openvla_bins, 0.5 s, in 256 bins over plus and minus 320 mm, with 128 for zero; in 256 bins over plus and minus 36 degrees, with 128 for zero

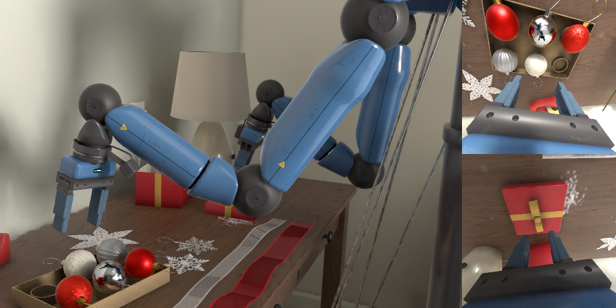R 25 39 1489, -35 89 28, -28 19 -94, 40. L -285 124 1001, -23 95 20, -56 4 -83, 69. Camera 468, 3 -98 -21

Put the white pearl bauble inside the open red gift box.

128 136 130 128 128 128 109 128 137 130 128 128 128 187
